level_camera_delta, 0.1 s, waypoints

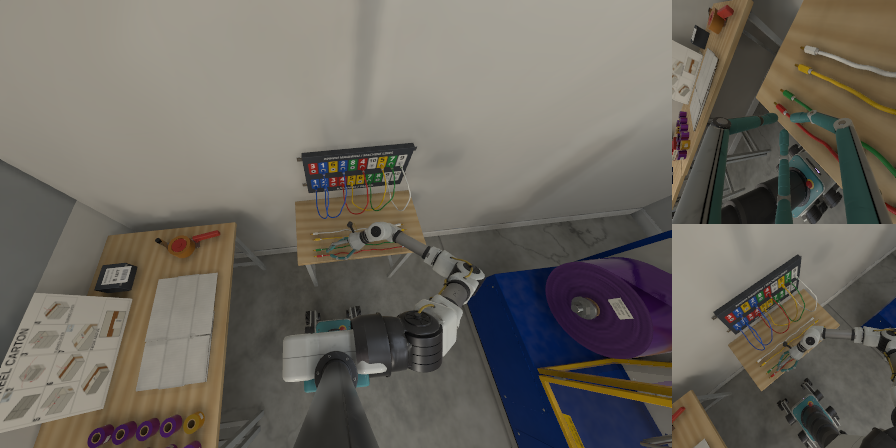R -31 1084 386, -74 67 -8, 67 74 7, 22, tips 0 -17 200, 15 9 199, -15 9 200. Base. Camera 1137, 0 90 45, 100 0 0

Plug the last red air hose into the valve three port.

R500502500500499499499t500499499i500500500m500500500 B500500500
